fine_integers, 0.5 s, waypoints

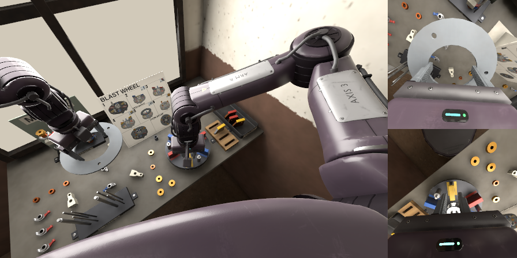R 386 -49 906, 0 0 -100, 12 99 0, 27. L 457 280 990, 0 0 -100, 81 -59 0, 96. Base. Camera 128 -13 1477, 55 -12 -83, -21 -98 0
38615,-4873,90629,1825,31353,21,2739,45659,28018,98956,28032,14168,-22,9644,0,0,0

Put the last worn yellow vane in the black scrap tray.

48107,-5991,94847,1830,31364,1,2739,45640,27996,99236,28028,14167,-2,11000,-11,-3,3
